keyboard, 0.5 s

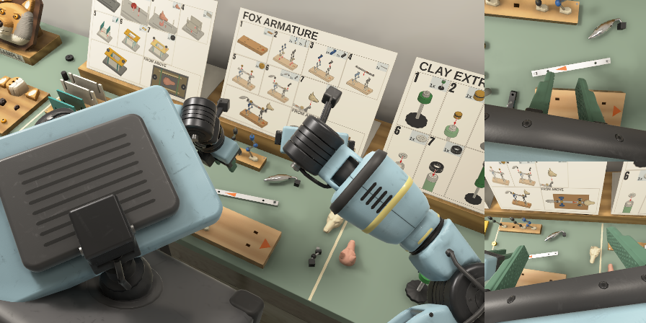R 123 673 624, 14 71 69, 98 0 -20, 110. L -63 846 721, 21 94 26, 80 -1 -60, 31. Base. Camera 991, -2 76 65, 100 3 0

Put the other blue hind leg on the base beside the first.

L> d55 r4 w92 e4
